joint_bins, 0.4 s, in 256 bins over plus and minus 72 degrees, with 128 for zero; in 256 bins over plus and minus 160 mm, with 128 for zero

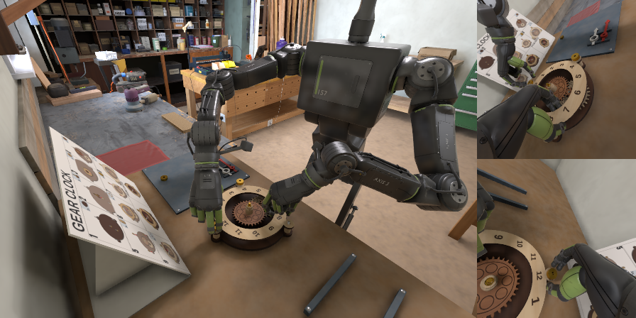R joints 78 21 -88 63 85 -46 -5, 628 -49 917, -1 0 -100, 69 72 0, 32, tips 15 23 125, 24 70 126, 7 70 125, -10 40 66, -22 39 59. L joints 36 27 -45 107 46 -73 0, 467 47 895, 2 -1 -100, -63 78 -2, 27, tips 15 -26 124, 24 -67 125, 6 -69 125, -10 -43 56, -22 -42 51. Torso joints 460. Base. Camera 886 252 1362, -63 -55 -54, -67 75 2

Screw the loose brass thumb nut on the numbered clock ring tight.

131 146 131 140 135 123 119 85 128 128 128 128 128 128 128 128 128 128 128 128 128 128 128 131 128 130 131 130 124 130 44 129 124 127 128 128 128 128 128 128 128 129 133 128 130 133 128 128 128 128
